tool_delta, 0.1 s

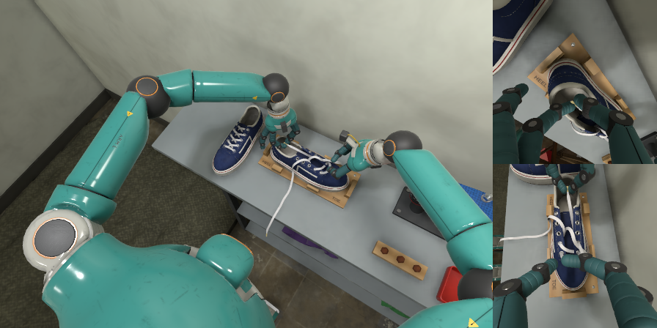R 177 771 363, -38 87 32, 57 -5 82, 30, tips 0 -32 145, 12 -8 133, -12 37 146. L 36 814 456, 12 99 -10, 97 -9 24, 29, tips 0 7 145, 12 -72 147, -12 -6 145. Base. Camera 1693, -9 90 42, 99 10 0

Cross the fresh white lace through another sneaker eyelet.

R495495495506513500499t500500500i500500500m500501500 L503497487500500500499t500499499i500500501m500502500 B500500500
